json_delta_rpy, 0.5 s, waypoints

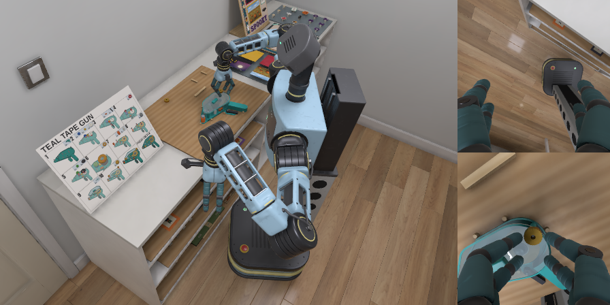R 312 -404 72, 0 0 -100, -85 -53 0, 28, tips 18 -22 131, 19 22 131, -19 22 131, -19 -23 131. L 302 329 274, 0 0 -100, 0 -100 0, 112, tips 19 66 131, 19 -66 131, -19 -66 131, -19 66 131. Base. Camera 278 882 1064, -1 -66 -75, -100 -5 6

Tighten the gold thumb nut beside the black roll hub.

{"right": {"position": {"x": -7.2, "y": -20.3, "z": -0.4}, "rotation": {"roll": -0.1, "pitch": -0.2, "yaw": 71.4}, "thumb": {"thumb_x": 0.0, "thumb_y": 0.1, "thumb_z": 0.0}, "index": {"index_x": 0.0, "index_y": -0.7, "index_z": -0.1}, "middle": {"middle_x": 0.0, "middle_y": -0.3, "middle_z": -0.3}, "ring": {"ring_x": 0.0, "ring_y": 0.3, "ring_z": -0.3}}, "left": {"position": {"x": -0.2, "y": 0.4, "z": 0.0}}, "base": {"forward": 0.5, "left": 0.6, "turn_left": 0.0}}
